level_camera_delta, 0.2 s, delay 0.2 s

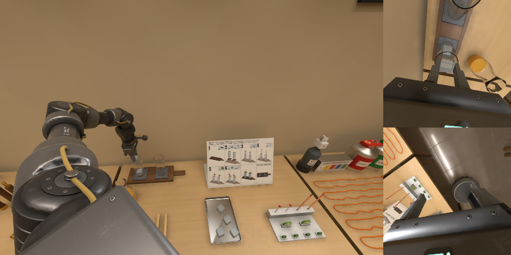R 596 474 -8, 0 100 0, -20 0 -98, 110. L -341 667 593, 0 100 0, 7 0 -100, 31. Base. Head 41 37. Camera 857, 0 60 80, 100 0 0

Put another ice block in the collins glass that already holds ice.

R500500499 L500505500500500500511 B500500500
